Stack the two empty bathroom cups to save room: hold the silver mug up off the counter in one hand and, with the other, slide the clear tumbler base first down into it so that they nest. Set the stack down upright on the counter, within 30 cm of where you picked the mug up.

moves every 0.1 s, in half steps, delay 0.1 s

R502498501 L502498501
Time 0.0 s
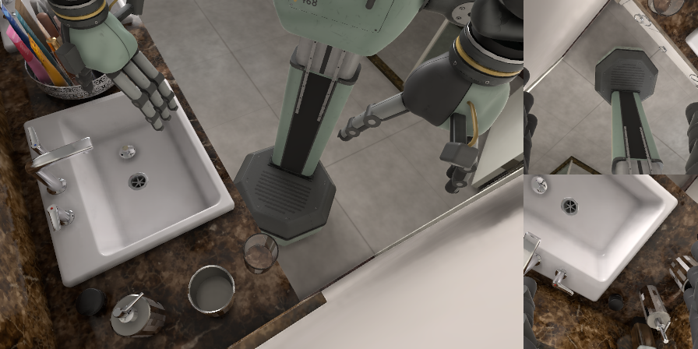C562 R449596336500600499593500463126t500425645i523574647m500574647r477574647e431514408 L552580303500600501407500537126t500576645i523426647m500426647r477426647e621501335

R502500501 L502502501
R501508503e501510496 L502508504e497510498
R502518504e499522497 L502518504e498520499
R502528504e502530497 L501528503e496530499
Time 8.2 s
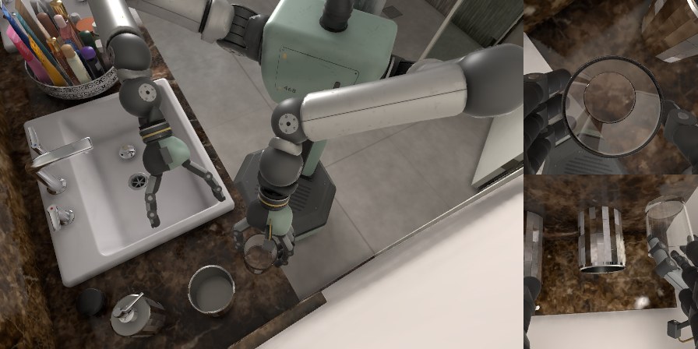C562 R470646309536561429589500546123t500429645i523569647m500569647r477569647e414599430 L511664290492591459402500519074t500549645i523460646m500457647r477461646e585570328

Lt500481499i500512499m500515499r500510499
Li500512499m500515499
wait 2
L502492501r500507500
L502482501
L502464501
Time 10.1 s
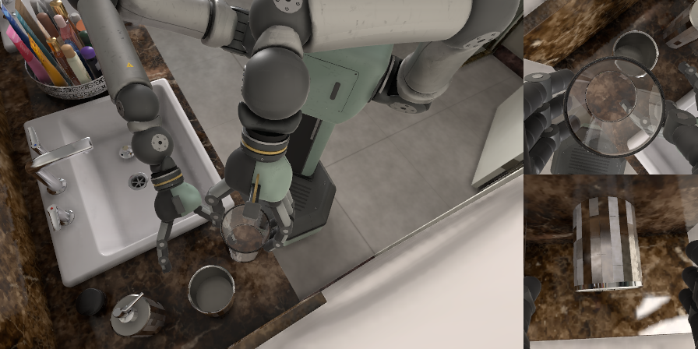C562 R477657287537560429589500546123t500429645i523569647m500569647r477569647e419595406 L502610286490591460403500523072t500548645i523462646m500459647r477465647e576557350

R509508482 L488432497500502500500
R505502492 L492452497
R506498499 L498470499
L504486501
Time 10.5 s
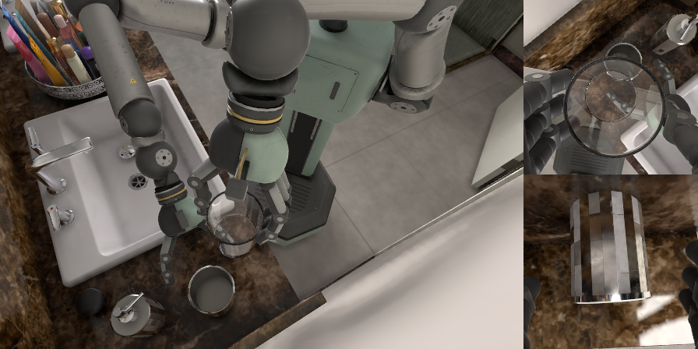C562 R478660282537559428589500546123t500429645i523569647m500569647r477569647e421596400 L498596285490591460403500524072t500548645i523462646m500459647r477465647e563560359

hold
L503498502
R502498501
L503498502
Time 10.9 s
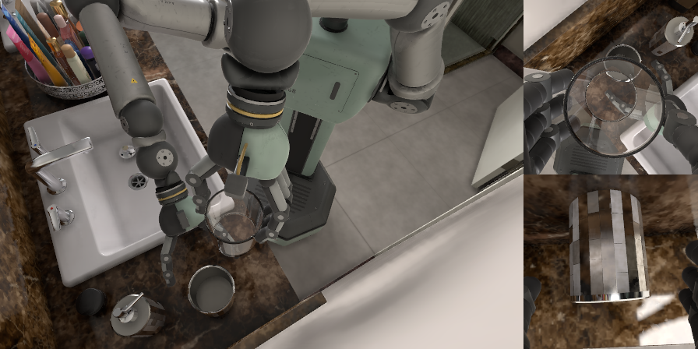C562 R479660283537559428589500546123t500429645i523569647m500569647r477569647e421596401 L498594285490591460403500524072t500548645i523462646m500459647r477465647e561560360

hold
hold
hold
L507498504
hold
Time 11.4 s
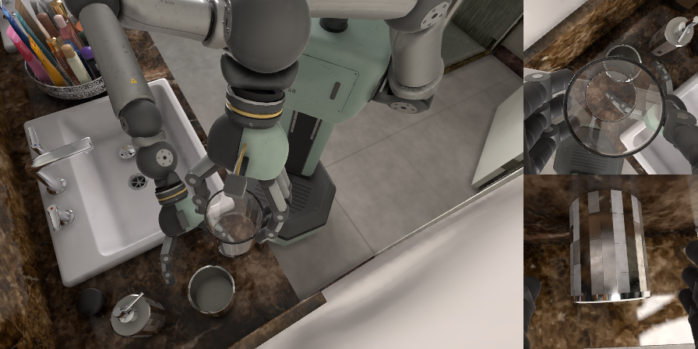C562 R478660282537559428589500546123t500429645i523569647m500569647r477569647e421596401 L498594285490591460403500524072t500548645i523462646m500459647r477465647e561560360

hold
hold
R505504496t500502500i500498500m500498500r500498500 L503498502
R508510488t500506500i500495500m500495500r500495500
R514518478t500509500i500492500m500492500r500492500
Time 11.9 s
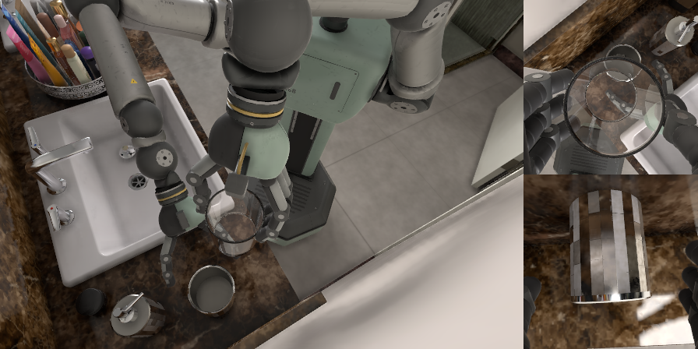C562 R479660282537559428589500546121t500430645i523568647m500568647r477568647e421596399 L499594285490591460403500524072t500548645i523462646m500459647r477465647e561560360

R518526469t500511500i500490500m500490500r500490500
R521530464t500509500i500489500m500489500r500489500
R522530466t500507500i500489500m500489500r500489500
R516522475t500506500i500488500m500488500r500488500
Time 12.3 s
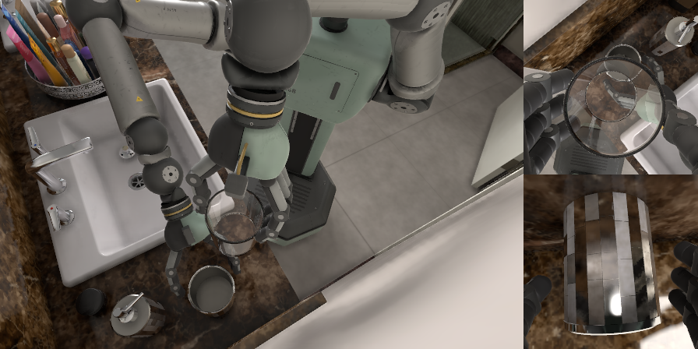C562 R482666276537559428589500546101t500440645i523558647m500558647r477558647e424598392 L499594285490591460403500524072t500548645i523462646m500459647r477465647e561560360

R511512486t500506500i500488500m500488500r500488500
R506504494t500506500i500495500m500495500r500495500
Rt500505500i500495500m500499500r500501500
Rt500502500i500498500m500498500r500498500
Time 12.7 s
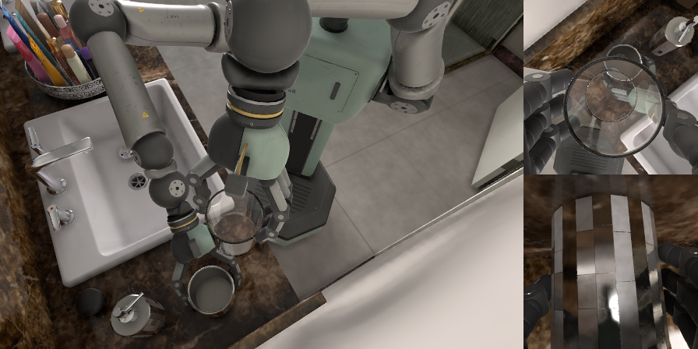C562 R484669271537559428589500546085t500445645i523546647m500547647r477547647e426599387 L499594285490591460403500524072t500548645i523462646m500459647r477465647e561560360

Rt500511501i500493500m500492500r500492500
R503498502t500521499i500488499m500486499r500486499
Rt500524499i500487499m500486499r500486499
Rt500527498i500484499m500483499r500483499
Rt500528498m500482499
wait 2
R502494501
R503488502
